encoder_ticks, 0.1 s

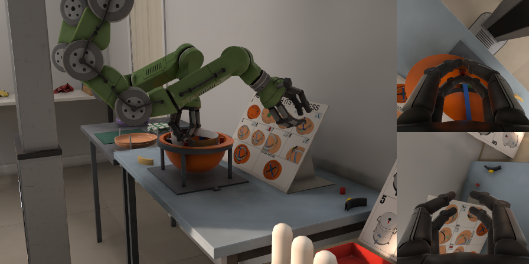R joints 14 -27 59 86 156 81 -51, 585 -328 1068, 74 -20 -65, -67 -31 -67, 25, tips 18 -20 146, 18 21 147, -18 20 147, -18 -21 147. L joints -43 -21 64 72 128 154 115, 314 -94 986, -15 -14 -98, -66 75 0, 0, tips 19 5 146, 18 -8 147, -18 -5 146, -18 8 146. Torso joints 808. Base. Camera -187 -1293 1293, 41 89 -22, 91 -42 -2
2210,1738,2718,3030,3827,2965,1473,25,18,-20,146,18,21,147,-18,20,147,-18,-21,147,1553,1810,2772,2867,3502,3798,3355,0,19,5,146,18,-8,147,-18,-5,146,-18,8,146,808,0,0,2048

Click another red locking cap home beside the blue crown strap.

2210,1737,2718,3031,3828,2965,1473,25,18,-21,147,18,21,147,-18,20,147,-18,-21,147,1554,1794,2836,2836,3466,3843,3320,9,19,16,146,18,-17,147,-18,-16,146,-18,17,146,808,0,0,2048
